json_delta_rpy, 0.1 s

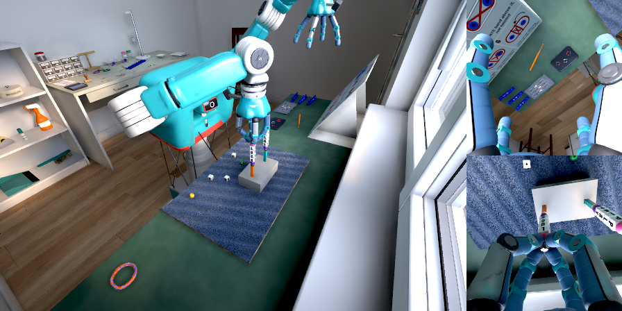R 512 -251 191, 0 0 -100, 79 62 0, 8, tips 0 -11 123, 11 0 123, 0 11 123, -10 0 123. L 522 162 368, 0 0 -100, 0 -100 0, 126, tips 0 73 123, 73 0 123, 0 -73 123, -73 0 123. Base. Camera 767 -691 514, -48 64 -60, 82 57 -5

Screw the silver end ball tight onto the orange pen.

{"right": {"rotation": {"roll": 0.0, "pitch": 0.0, "yaw": -11.2}, "grip": 0.00}}
